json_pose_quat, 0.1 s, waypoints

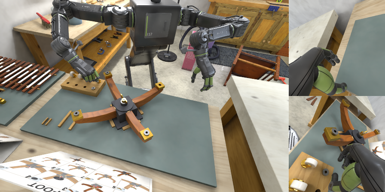R 271 -437 869, -1 1 -100, 58 82 0, 19, tips 17 23 106, 17 71 108, 6 43 74, -10 40 66, -22 39 59. L 501 100 943, 0 0 -100, -97 -26 0, 56, tips 15 -12 125, 24 -82 125, 7 -83 125, -10 -40 66, -21 -39 59. Base. Camera 922 -345 1385, -65 24 -72, 28 96 7
{"right": {"position": [0.271, -0.437, 0.869], "rotation": [0.005, -0.302, -0.953, -0.003], "gripper": 0.019, "thumb": [0.017, 0.023, 0.106], "index": [0.017, 0.071, 0.108], "middle": [0.006, 0.043, 0.074], "ring": [-0.010, 0.040, 0.066], "little": [-0.022, 0.039, 0.059]}, "left": {"position": [0.501, 0.100, 0.943], "rotation": [0.001, -0.793, 0.610, 0.002], "gripper": 0.056, "thumb": [0.015, -0.012, 0.125], "index": [0.024, -0.082, 0.125], "middle": [0.007, -0.083, 0.125], "ring": [-0.010, -0.040, 0.066], "little": [-0.021, -0.039, 0.059]}, "base": [0.000, 0.000, 0.000]}

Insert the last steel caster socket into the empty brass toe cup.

{"right": {"position": [0.271, -0.439, 0.837], "rotation": [0.005, -0.303, -0.953, -0.003], "gripper": 0.020, "index": [0.017, 0.072, 0.108], "middle": [0.006, 0.044, 0.073], "little": [-0.021, 0.039, 0.059]}, "left": {"position": [0.501, 0.101, 0.943], "index": [0.024, -0.083, 0.125], "ring": [-0.010, -0.041, 0.065], "little": [-0.022, -0.039, 0.059]}, "base": [0.000, 0.000, -0.001]}
